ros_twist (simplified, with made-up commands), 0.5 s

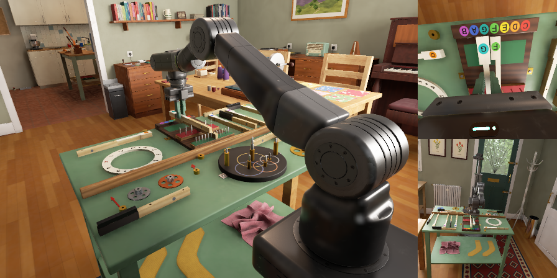R 809 -88 76, 0 0 -100, 1 -100 0, 11. Base. Camera -114 415 410, 75 -52 -39, -58 -81 -4

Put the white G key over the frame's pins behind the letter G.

twist: {linear: {x: 0.000, y: -0.001, z: -0.047}, angular: {x: 0.00, y: 0.00, z: 0.00}}
gripper: {position: 0.000}
cmd_vel: {linear: {x: 0.000, y: 0.000}, angular: {z: 0.000}}
